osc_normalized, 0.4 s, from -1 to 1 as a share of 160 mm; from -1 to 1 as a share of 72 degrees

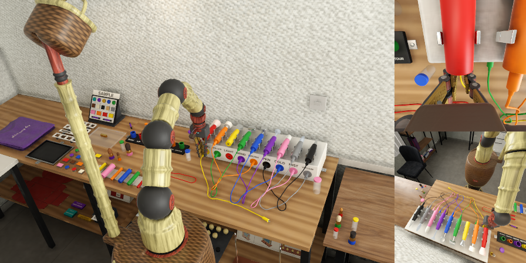R 687 186 56, 1 0 -100, 4 -100 0, 12. Base. Camera -702 -671 1319, 70 44 -57, 46 -88 -11

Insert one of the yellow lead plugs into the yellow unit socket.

[0.053, -0.002, 0.010, 0.000, -0.008, 0.000, 1.00, 0.000, 0.000, 0.000]
